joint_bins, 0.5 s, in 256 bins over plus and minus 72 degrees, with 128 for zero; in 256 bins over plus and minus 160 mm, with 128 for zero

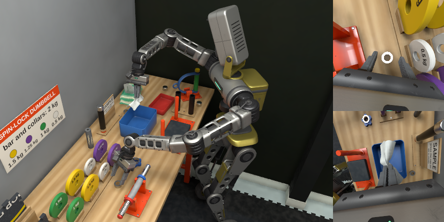R joints 114 41 -108 92 -70 74 -13, 504 -160 247, 12 21 -97, 87 -50 0, 3. L joints 78 20 -93 52 -122 66 72, 660 221 52, 41 23 -88, 50 -87 0, 60. Torso joints 452. Base. Camera 664 1165 1183, -19 -76 -62, -97 22 2

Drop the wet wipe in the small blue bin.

111 127 117 131 114 105 130 10 128 128 128 128 128 128 128 139 128 128 128 128
